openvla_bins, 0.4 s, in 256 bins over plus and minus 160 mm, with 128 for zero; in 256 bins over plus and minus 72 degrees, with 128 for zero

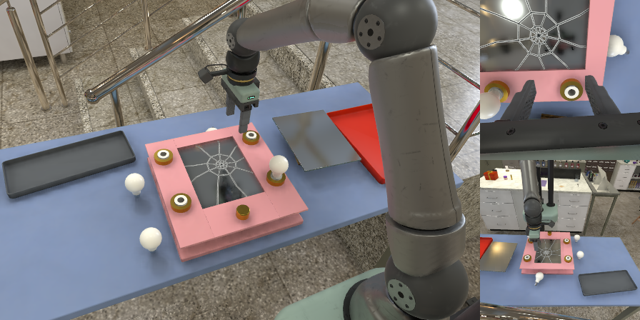R -9 -103 938, -8 69 72, -44 -67 60, 63. Base. Camera 1626, 8 -70 -71

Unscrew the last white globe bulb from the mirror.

185 169 95 122 182 184 147 128 128 128
